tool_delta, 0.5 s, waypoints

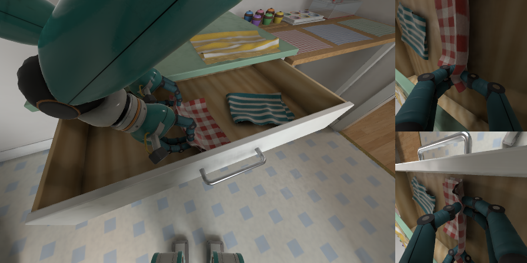R -25 287 180, 54 82 21, -74 58 -35, 0, tips 0 -7 142, 12 9 145, -12 10 146. L -77 296 330, 52 82 25, -79 57 -24, 0, tips 0 6 142, 12 -9 146, -12 -8 145. Base. Head 0 54. Camera 1034, 0 81 58, 100 0 0

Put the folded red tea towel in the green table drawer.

R497520503505501496500t500515492i500488495m500485494 L502520503504500500500t500486493i500514493m500513494 B500500500
